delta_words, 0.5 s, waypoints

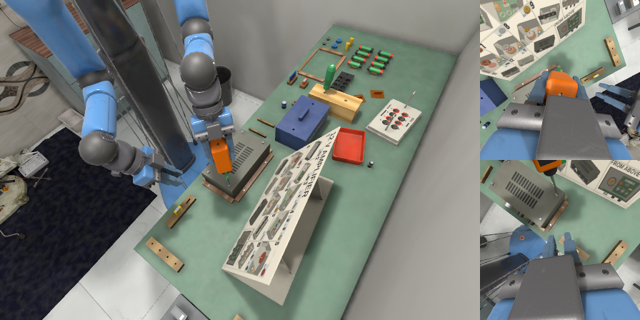R -240 611 350, 52 85 10, 17 2 -99, 19. L -99 536 365, 9 93 -36, -97 -1 -25, 46. Base. Camera 780, -8 83 55, 100 9 0

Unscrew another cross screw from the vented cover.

R right 0 L left 1 down 9 away 1 tipaway 0 close 10 B500500500
